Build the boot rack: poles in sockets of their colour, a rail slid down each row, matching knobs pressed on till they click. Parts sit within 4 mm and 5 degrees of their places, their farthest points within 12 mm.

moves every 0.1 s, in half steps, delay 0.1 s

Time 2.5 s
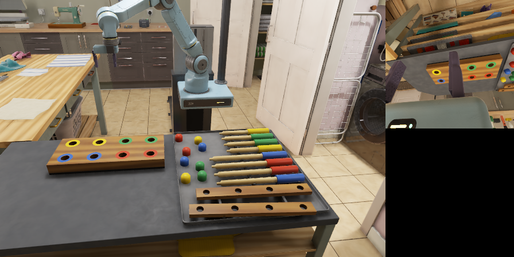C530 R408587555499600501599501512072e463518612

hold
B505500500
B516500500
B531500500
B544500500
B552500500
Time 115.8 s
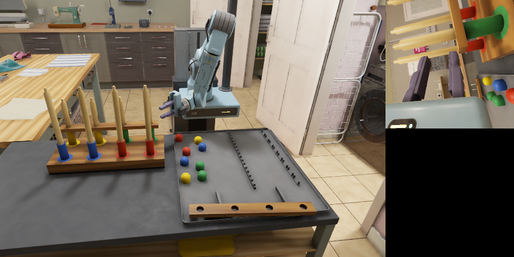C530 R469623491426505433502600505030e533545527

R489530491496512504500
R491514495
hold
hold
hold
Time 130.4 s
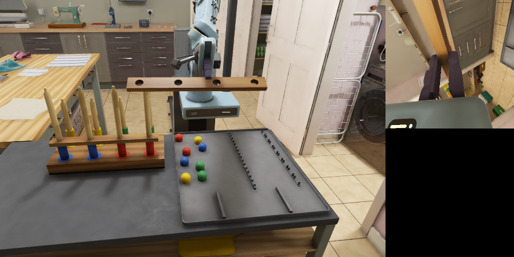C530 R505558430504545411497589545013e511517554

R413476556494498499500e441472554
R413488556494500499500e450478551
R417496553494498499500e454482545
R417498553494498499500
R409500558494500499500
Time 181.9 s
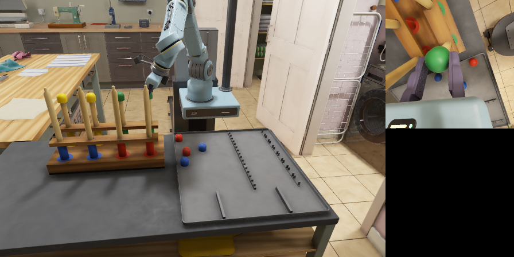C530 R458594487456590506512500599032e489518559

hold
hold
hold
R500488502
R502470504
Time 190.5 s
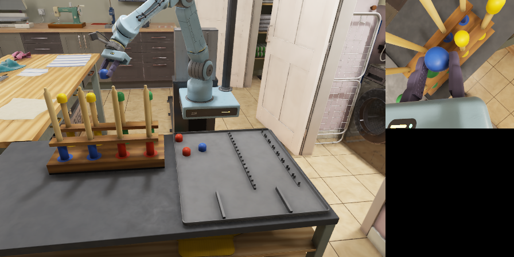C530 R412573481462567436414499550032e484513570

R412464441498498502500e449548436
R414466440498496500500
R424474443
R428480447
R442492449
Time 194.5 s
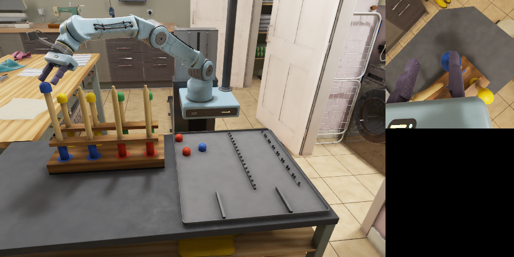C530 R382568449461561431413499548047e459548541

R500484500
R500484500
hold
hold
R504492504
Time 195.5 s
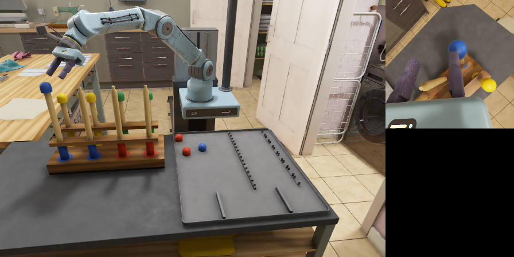C530 R390565453460561432414499551047e469536546

R574512535498508500500
R582514540496508500500
R588518542496508502500
R595518545494508503500
R596516543492510503500
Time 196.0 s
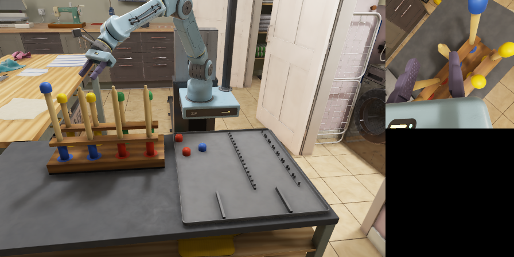C530 R414569464454557432417500556047e489518558

R597518546490510503500
R599518546490510503500
R597518546488510503500
R596518543488508503500
R596520543488510503500
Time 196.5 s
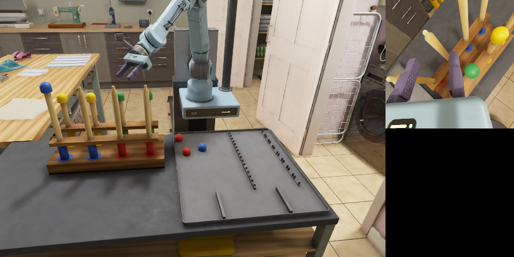C530 R441573475447548430422505563047e505509572

R598524542488512503500
R595534535488514503500
R591544529488514501500
R590552523488516499500
R586560518490518497500
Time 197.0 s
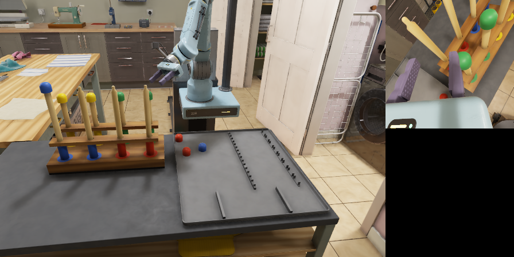C530 R467583485437538432431512571047e515507576

R581568511493520495500
R580578505497522494500
R572584500501524490500
R569586498505524489500
R569588498514524485500
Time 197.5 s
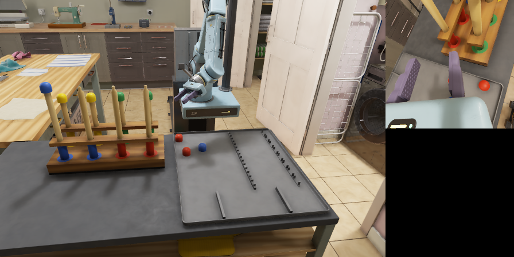C530 R488604486427542446448518583047e528516560

R567588498520522482500
R561582499522522482500
R559578499526520483500
R557582499528518483500
R548584502524518487500
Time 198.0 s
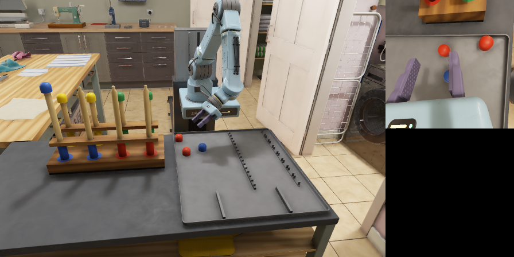C530 R504627485427563472468505595047e536528545

R532572502515512492500
R516558500506506497500
R502532500
hold
hold
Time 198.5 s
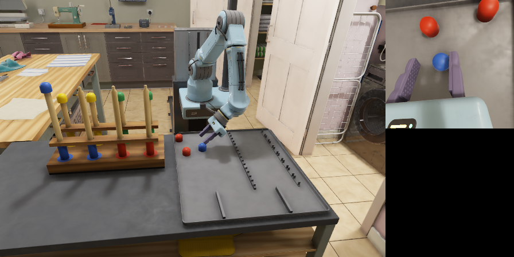C530 R509640485428567481474499596047e539536537

R500498500
R500502500
R500518500
R502534498
R502538496
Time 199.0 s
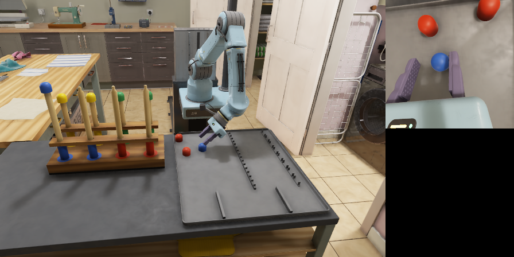C530 R509643485428567481474499596047e539538535

R503536494
R501530494498500500500
R501526494
R500514498
hold
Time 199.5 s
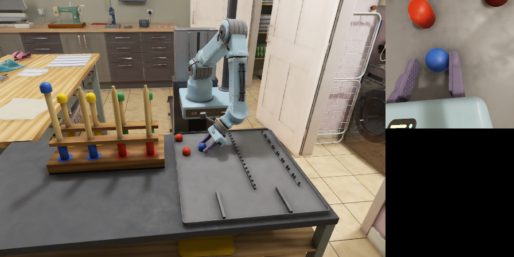C530 R509651484428567480474500596047e541544531

R502500500
R500500500500500500460
R500500500500500500460
R500500500500500500460
R500500500500500500462
hold
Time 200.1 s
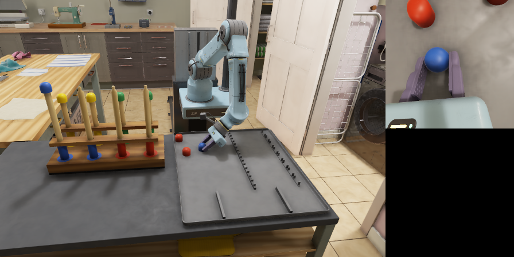C530 R509651484428567480474500596033e541544531

hold
hold
hold
R500472500
R496442500
R483416504
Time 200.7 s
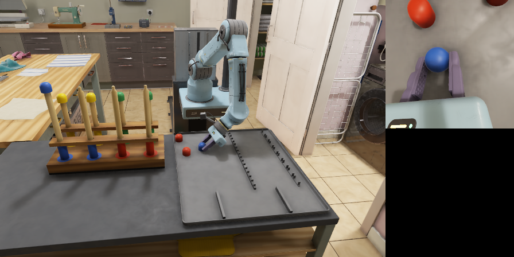C530 R509647484428567480473500596032e540540534

R469408508
R456406511
R446408512
R440412513
R440412513
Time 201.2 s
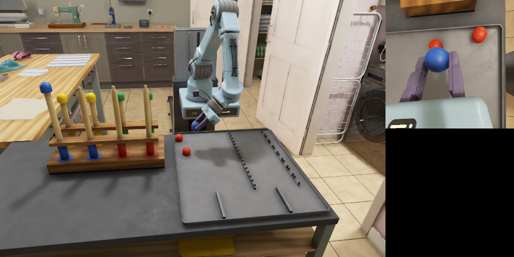C530 R498622487428567480473500596032e529523549

R437412509
R435416503
R428418496
R426424491
R423428483500502500500
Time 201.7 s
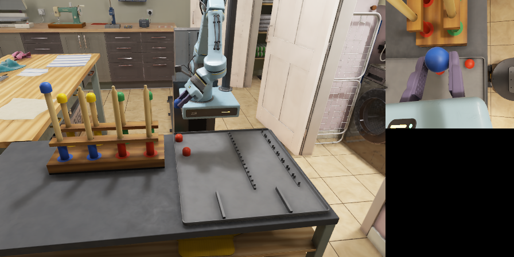C530 R480599488428567480474500596032e519513562

R422434475
R419440466
R416444462
R414450458
R415452454
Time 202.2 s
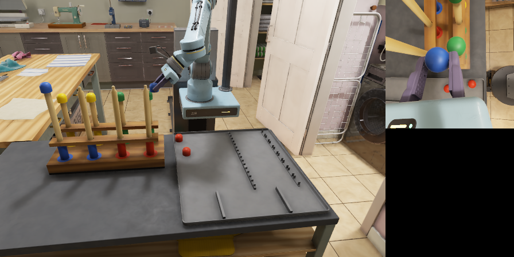C530 R458582480428567482475499597032e510514561

R413454452
R415456452
R415456452
R415456452
R413462452
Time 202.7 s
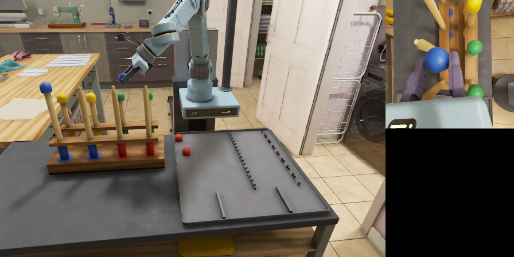C530 R435569467428567482475499597032e499521550

R415476456
R429498468
R452514482
R477512493
R492506497
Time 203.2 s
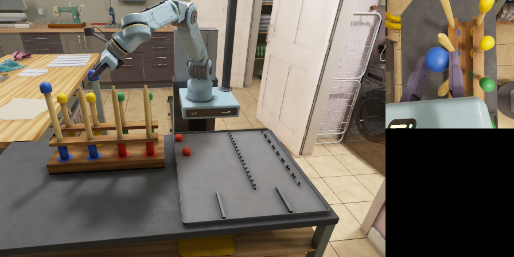C530 R416567459428567482475499597032e489530541

hold
hold
R484504496
R469506492
R459510489
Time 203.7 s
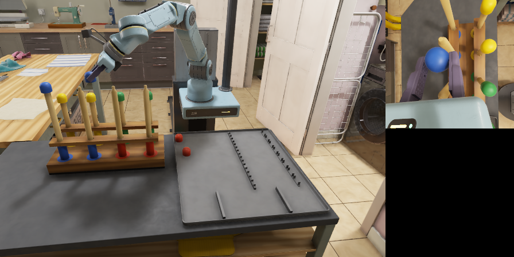C530 R414568458427566482475500597032e487532540

R461510487
R473512493
R486512496
R496510500
R500512500
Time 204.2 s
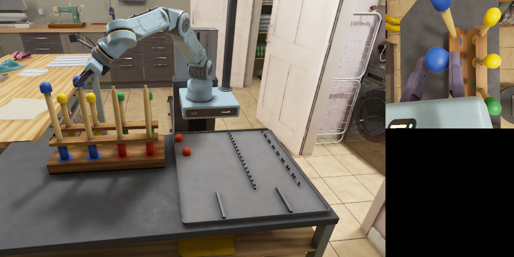C530 R407571456428566482475500597032e483536537

R500516500
R500514500
R500508500
hold
hold
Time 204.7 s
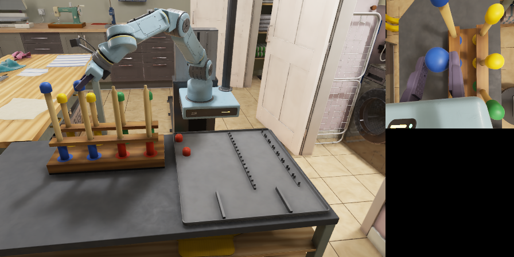C530 R406574456428566482475500597032e483537537

R500500500500500500514
hold
hold
hold
R500496502
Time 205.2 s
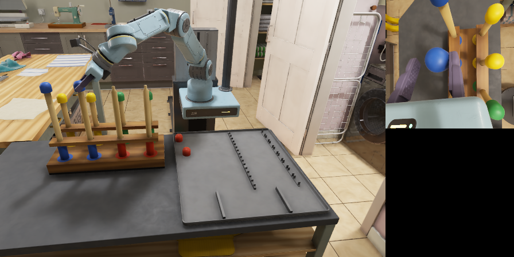C530 R406574456428566482475500597046e483537537

R500482502
R500468502
R501466490
R503474478
R505490476
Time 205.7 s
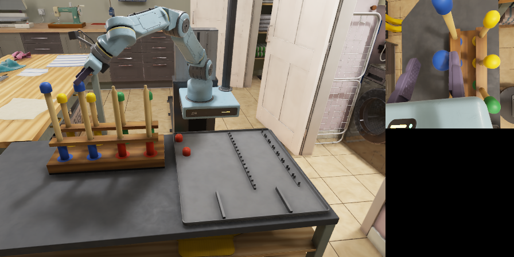C530 R407567455428566482475500597046e482538536

R504506482
R501510490
R499510494
R500498498
R500486500
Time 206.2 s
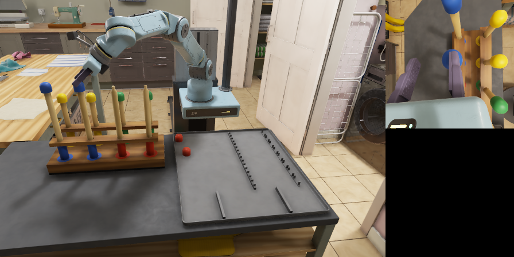C530 R407568452427566482475499597046e482541533

R500484500
hold
hold
hold
hold
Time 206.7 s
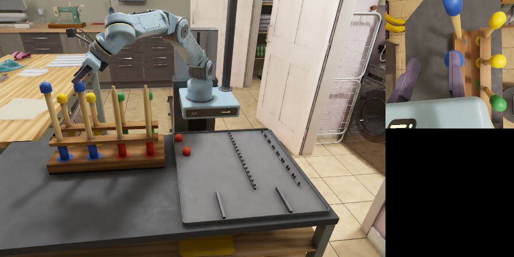C530 R407566452427566482475500597046e481541533

hold
hold
hold
hold
R501492506
R507484513
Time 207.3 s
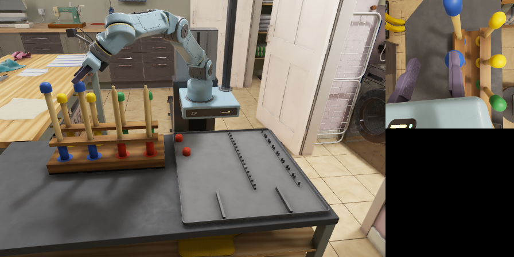C530 R407566452427566482475499597046e481541534

R525488523500500498500
R547500532502502496500
R569506546501504494500
R586508556501506490500
R591508563501506490500
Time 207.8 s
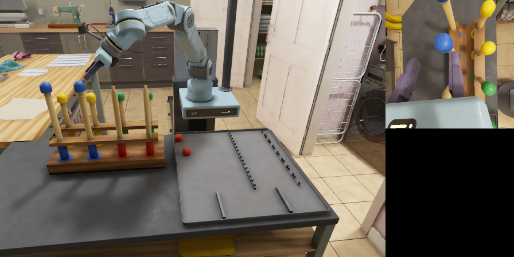C530 R419565461429569483477500597046e492527545

R593510563501506490500
R594510561503506490500
R594514561503506488500
R590524561501506488500
R588534561501506488500
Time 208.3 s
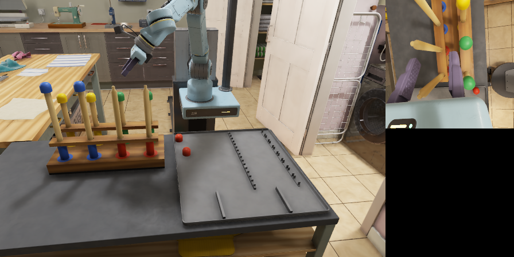C530 R445568478435575487481501598046e504514561

R584548554503508488500
R579562549503508488500
R569576544503506488500
R562584541501506490500
R550596534501506490500
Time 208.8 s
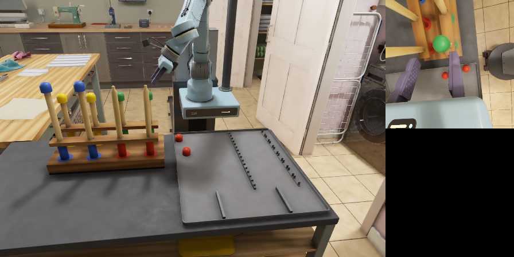C530 R466584492443582492487500599046e510510569

R545602529501506490500
R539600525503506490500
R539602525503506490500
R539602525501506490500
R537602524501504490500
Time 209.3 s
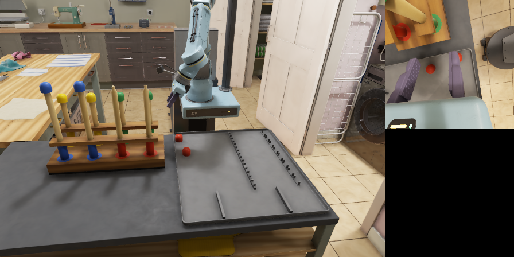C530 R477612499450586496493500600046e512514560

R536602522501504490500
R530598520501504492500
R518584514
R509562507500502498500
R502532500e496516479
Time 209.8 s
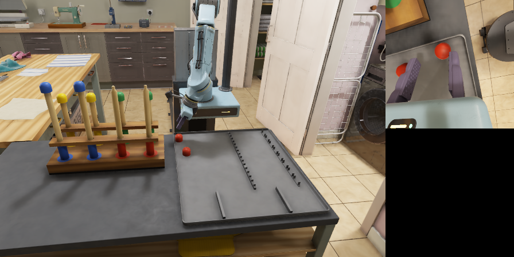C530 R485637504455590499496499600046e516523546

R500510500e493504495
hold
hold
R500516498
R500534498
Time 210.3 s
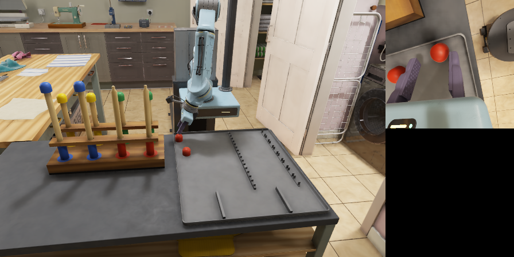C530 R485640504456590499496499600046e515524544

R500542496
R500536496
R501530494
R501524494498498500500
R498514496
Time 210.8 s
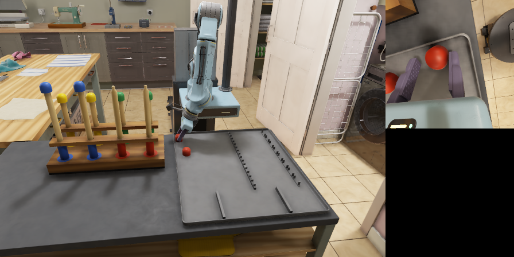C530 R485650503456590499496499600046e518531537

hold
hold
R500500500500500500460
R502500500500500500460
R500500500500500500460
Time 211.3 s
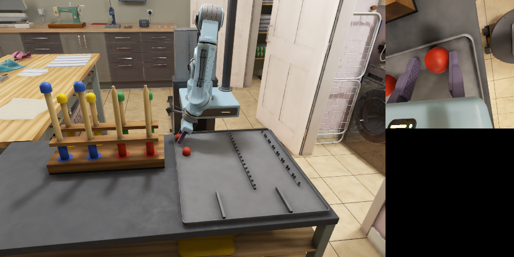C530 R485651503456590498495500600043e518531537

R500500500500500500462
hold
hold
hold
hold
R500472498
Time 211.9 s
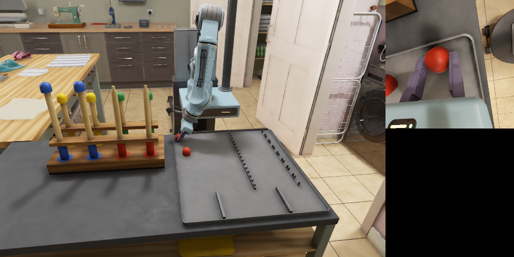C530 R485651503456590498495500600032e518531537

R498440498
R493414493500502500500
R486402484
R478398477502502498500
R475400473
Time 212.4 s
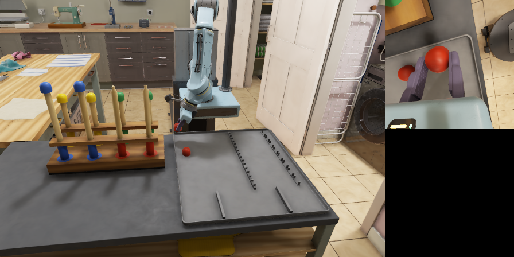C530 R483631500456590498496500600032e511519551

R473402469500502500500
R474400467500504500500
R471400468
R469398468500502500500
R471400468500502502500
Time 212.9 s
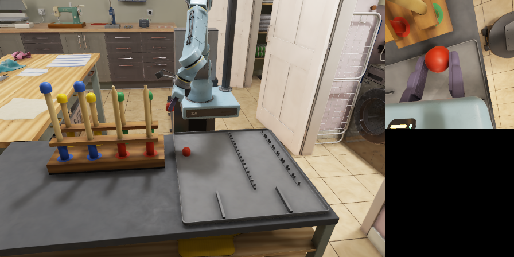C530 R476604492456590500499500600032e507514561

R472402466500502502500
R468404462500502500500
R464408460500504500500
R457414453
R452422444
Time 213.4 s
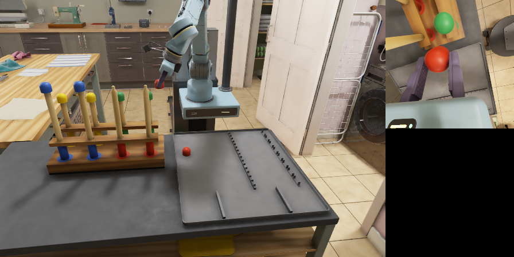C530 R467577482456590501502500600032e504515559

R447442437500502500500
R441460433
R439478435502502502500
R442490441
R448500448500502502500
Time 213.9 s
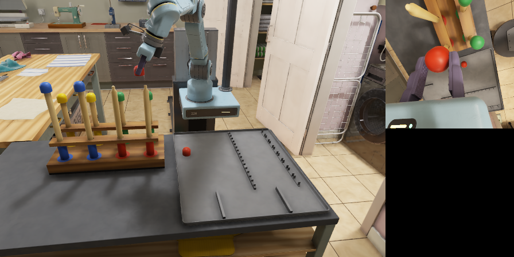C530 R452564466456590503504499600032e496529540

R450512464
R458524481
R476518495
hold
hold
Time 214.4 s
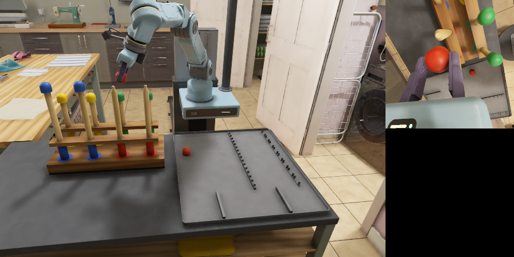C530 R442568459455589503505499600032e491538533

hold
R484504500
R470510501
R466514500
R472512501
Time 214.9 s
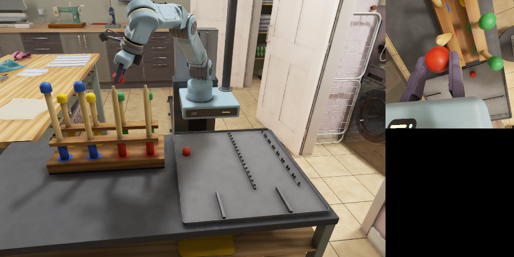C530 R437569459455589503505499600032e488539533

R482510500
R492512499
R500512500
R500512502
R498512502
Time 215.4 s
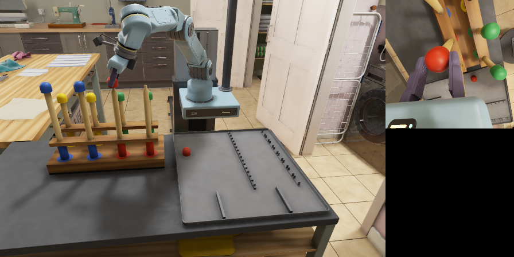C530 R434572459455589503505499600032e487540533

R496510500
R496506500
hold
hold
hold
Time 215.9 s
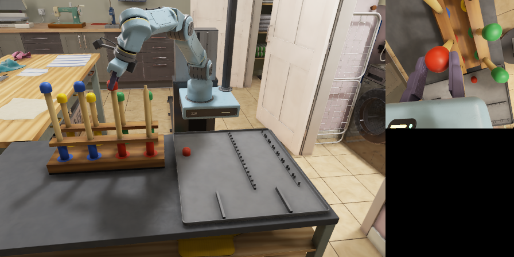C530 R434574459455589503504499600032e487540533

R500500500500500500514
R500500502
hold
hold
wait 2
R500490500
